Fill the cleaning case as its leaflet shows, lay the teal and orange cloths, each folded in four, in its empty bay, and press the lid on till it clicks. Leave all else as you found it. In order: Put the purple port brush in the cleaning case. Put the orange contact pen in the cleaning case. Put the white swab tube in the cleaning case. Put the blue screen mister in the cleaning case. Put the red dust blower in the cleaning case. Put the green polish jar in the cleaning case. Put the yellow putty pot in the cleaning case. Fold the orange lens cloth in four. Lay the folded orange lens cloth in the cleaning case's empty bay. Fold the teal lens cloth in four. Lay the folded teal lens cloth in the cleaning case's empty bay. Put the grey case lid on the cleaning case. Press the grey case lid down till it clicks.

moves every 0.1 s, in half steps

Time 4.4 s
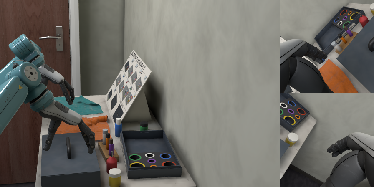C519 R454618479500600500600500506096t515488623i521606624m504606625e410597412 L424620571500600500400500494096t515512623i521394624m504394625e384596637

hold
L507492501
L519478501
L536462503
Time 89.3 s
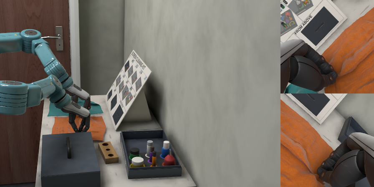C519 R444657585500600500599500514000t512540622i521543623m503544624e407595510 L437657631500600500401500486000t514456623i522452625m503449625e372589686

hold
R500500500 L500500500
R500506500t504509496i498494497 L500506500
R500514500t503501499i500499499m500501500 L500514500
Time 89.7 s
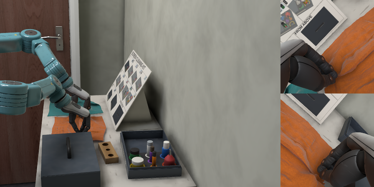C519 R444657585500600500599500514000t513542622i521546624m504547624e407595510 L438657631500600500401500486000t514456623i522452625m503449625e372590686

R500518500t502494501i501502501m500502501 L500518500
R500516500i501502501m500502501 L500516500
R500510500t502500500i500495499m500496500 L498512501
Rt502509497i498489496m500493498
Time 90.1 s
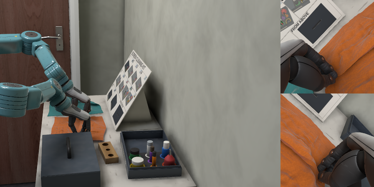C519 R444660585500600500599500514000t514538623i522549625m504549625e407597510 L437660631500600500401500486000t514456623i522452625m503449625e372592686

Rt502514495i497488494m501492497
hold
Rt503513496i498490495
hold
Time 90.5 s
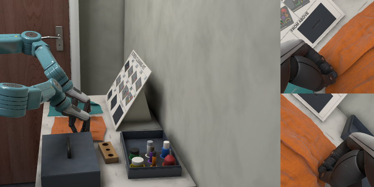C519 R444660585500600500599500514000t513540622i520546624m504545625e407597510 L437660631500600500401500486000t514456623i522452625m503449625e372592686

Rt504511496i500490496m500497498 Lt503486494i498509496m502505497
Rt503500499i500503500m500508500 Lt502499499i499498500m501495500
Rt502484502i502523503m499524502 L500500500t501518502i500481502m501482501
Rt502475502i501533502m499533503 Lt501529501i501474501m500478500
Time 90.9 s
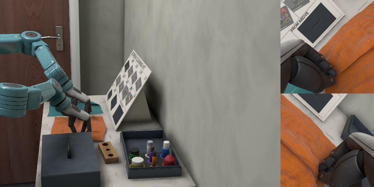C519 R444660585500600500599500514011t515532623i521556627m504560626e407597510 L437660631499600500401499486008t514464624i522443626m504439626e372592686

Rt501475502i500528500m500524500 Lt501528501i500472500m500480500
Rt500486500i499516498m501514498 Lt500516500i498476498m500486500
Rt500495500i499506499m501507498 Lt500506500i498487498
Rm501503500 Li499498500
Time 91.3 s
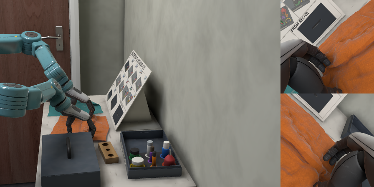C519 R444660585500600500599500514051t515514624i521579625m504580625e407597510 L437660631500600500401500486052t515486625i521416624m504421626e372592686

Li500504501
Rm500499500
hold
hold
R500496500 L500498500
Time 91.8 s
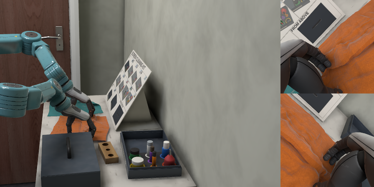C519 R444660585500600500599500514051t515514624i521579625m504580625e407597510 L437660631500600500401500486050t515486625i521421626m504421626e372592686

R500492500 L500492500
R500484500 L500484500
R500472500 L500472500
R500464500 L500464500
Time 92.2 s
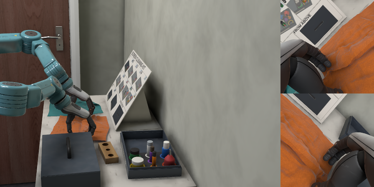C519 R444657585500600500599500514051t515514624i521579625m504580625e407595510 L437657631500600500401500486050t515486625i521421626m504421626e371590686

R500466500 L500466500
R500476500 L500476500
hold
R500504500 L502502499
